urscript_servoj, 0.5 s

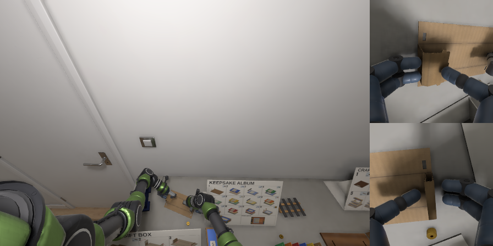R joints -30 7 59 37 -45 105, 436 24 5, 6 -7 -100, -15 -99 6, 29, tips 0 -23 130, 12 22 131, -12 22 131. L joints 16 18 40 52 -93 50, 462 194 27, -6 -34 -94, -16 -93 35, 27, tips 0 22 128, 12 -22 130, -12 -22 130. Torso joints 831. Base. Camera 114 18 1043, 72 15 -67, 20 -98 0
servoj([-0.5231, 0.1225, 1.0302, 0.6516, -0.7879, 1.8338]) # right
rq_move(197) # right
set_thumb([0.000, -0.023, 0.130]) # right
set_index([0.012, 0.022, 0.131]) # right
set_middle([-0.012, 0.022, 0.131]) # right
servoj([0.2763, 0.3141, 0.6913, 0.9035, -1.6179, 0.8681]) # left
rq_move(201) # left
set_thumb([0.000, 0.022, 0.128]) # left
set_index([0.012, -0.022, 0.130]) # left
set_middle([-0.012, -0.022, 0.130]) # left
set_torso([0.831])
set_base([0.000, 0.000, 0.0000])

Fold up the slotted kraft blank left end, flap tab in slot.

servoj([-0.5277, 0.1302, 1.0079, 0.6436, -0.7787, 1.8371]) # right
rq_move(186) # right
set_thumb([0.000, -0.029, 0.133]) # right
set_middle([-0.012, 0.023, 0.131]) # right
servoj([0.1849, 0.2013, 0.9306, 0.7374, -1.4980, 1.0223]) # left
rq_move(214) # left
set_thumb([0.000, 0.019, 0.128]) # left
set_index([0.012, -0.018, 0.130]) # left
set_middle([-0.012, -0.018, 0.130]) # left
set_base([0.000, 0.000, 0.0001])
